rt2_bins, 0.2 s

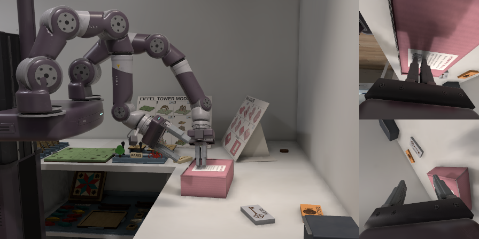R 439 -34 939, 84 -11 -53, -47 33 -82, 70. L 496 124 849, 1 -45 -89, 99 -13 8, 10. Base. Camera 556 -1229 1208, -10 98 -15, 100 10 -2

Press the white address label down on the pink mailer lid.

0 128 128 128 128 128 128 66 128 128 128 128 128 128 228 128 128 128
